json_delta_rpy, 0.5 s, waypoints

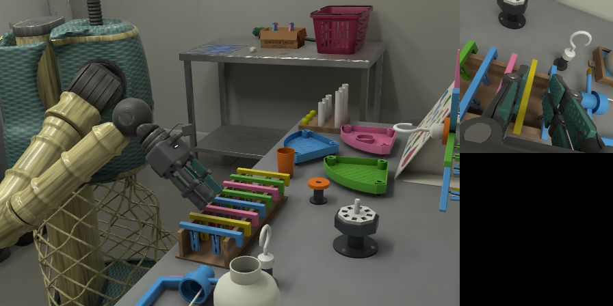R 405 -682 133, 67 -31 -67, -42 -91 1, 31. Camera 466 -1692 615, -1 93 -36, 100 -1 -5

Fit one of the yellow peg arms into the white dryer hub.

{"arm": {"position": {"x": 38.5, "y": -7.3, "z": -58.0}}}
